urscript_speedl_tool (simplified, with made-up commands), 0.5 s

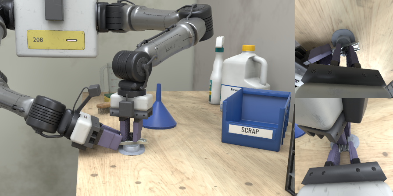R -76 251 747, 90 39 18, 20 0 -98, 26. L -35 242 758, 0 100 0, 96 0 -27, 19. Camera 277, 0 19 98, 100 -2 0

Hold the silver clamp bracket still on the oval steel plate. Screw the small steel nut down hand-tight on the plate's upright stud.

right: speedl(in_tool([0.000, 0.000, 0.000, 0.00, 0.00, 0.00]), a=5)
right: rq_move(196)
left: speedl(in_tool([-0.003, 0.001, -0.010, 0.01, 0.01, -1.45]), a=5)
left: rq_move(204)
